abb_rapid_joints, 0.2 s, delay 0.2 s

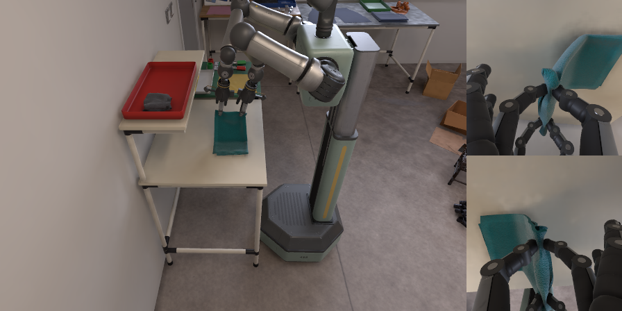R joints 112 18 -123 112 -60 1 -90, 499 -87 152, 15 -2 -99, 0 -100 2, 3, tips 0 -17 144, 23 85 142, 0 4 146, -23 78 145. L joints 117 -12 -118 117 -57 -7 125, 390 -88 147, 30 -6 -95, 2 100 -5, 1, tips 0 19 143, 23 -78 145, 0 0 145, -23 -78 145. Torso joints 770. Base. Camera 366 1243 1039, 4 -74 -67, -100 -3 -2
T_ROB_R: MoveAbsJ [111.8,18.5,-122.5,111.8,-60.4,1.2,-90.2], vmax, fine, tool0;
T_ROB_R: g_MoveTo 3.3;
T_ROB_R: Set_thumb [0.0,-16.9,144.2];
T_ROB_R: Set_index [23.0,84.9,142.4];
T_ROB_R: Set_middle [0.0,4.1,146.4];
T_ROB_R: Set_ring [-23.0,77.7,145.4];
T_ROB_L: MoveAbsJ [116.8,-12.5,-117.8,116.7,-56.7,-6.7,125.2], vmax, fine, tool0;
T_ROB_L: g_MoveTo 1.4;
T_ROB_L: Set_thumb [0.0,18.8,142.8];
T_ROB_L: Set_index [23.0,-77.8,145.2];
T_ROB_L: Set_middle [0.0,-0.2,145.4];
T_ROB_L: Set_ring [-23.0,-77.7,144.8];
Set_torso [770.4];
Set_base [0.0,0.0,0.0];

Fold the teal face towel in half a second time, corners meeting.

T_ROB_R: MoveAbsJ [104.4,22.6,-126.3,110.3,-60.3,-7.1,-95.8], vmax, fine, tool0;
T_ROB_R: g_MoveTo 0.0;
T_ROB_R: Set_thumb [0.0,6.8,132.8];
T_ROB_R: Set_index [23.0,84.8,142.5];
T_ROB_R: Set_middle [0.0,-30.4,122.1];
T_ROB_R: Set_ring [-23.0,77.9,144.9];
T_ROB_L: MoveAbsJ [98.6,-15.4,-115.9,104.2,-63.1,-17.4,117.3], vmax, fine, tool0;
T_ROB_L: g_MoveTo 0.0;
T_ROB_L: Set_thumb [0.0,-0.9,134.7];
T_ROB_L: Set_index [23.0,-77.4,145.4];
T_ROB_L: Set_middle [0.0,31.5,121.4];
T_ROB_L: Set_ring [-23.0,-77.2,144.7];
Set_base [-0.1,0.1,0.0];
